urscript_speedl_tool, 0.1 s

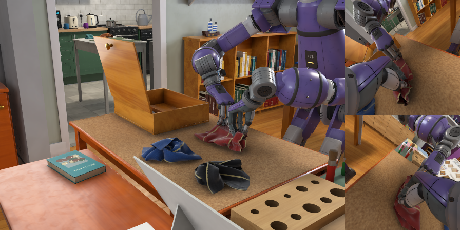R 189 405 1211, 0 100 0, 50 0 -87, 0, tips 15 41 124, 20 53 126, 4 57 124, -12 48 121. L 230 405 1077, 0 100 0, 45 0 -89, 0, tips 16 -44 124, 22 -59 126, 5 -57 126, -12 -51 121. Base. Camera 1239, 0 30 95, 100 1 0

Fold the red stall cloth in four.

speedl(in_tool([-0.010, 0.007, -0.039, 0.00, 0.00, 0.00]), a=5) # right
rq_move(255) # right
set_thumb([0.000, 0.000, 0.000]) # right
set_index([0.000, 0.000, 0.000]) # right
set_middle([0.000, 0.000, 0.000]) # right
set_ring([0.000, 0.000, 0.000]) # right
speedl(in_tool([0.031, 0.014, -0.049, 0.01, 0.03, -0.03]), a=5) # left
rq_move(255) # left
set_thumb([0.000, 0.000, 0.000]) # left
set_index([0.000, 0.000, 0.000]) # left
set_middle([0.000, 0.000, 0.000]) # left
set_ring([0.000, 0.000, 0.000]) # left
set_base([0.000, 0.000, 0.00])
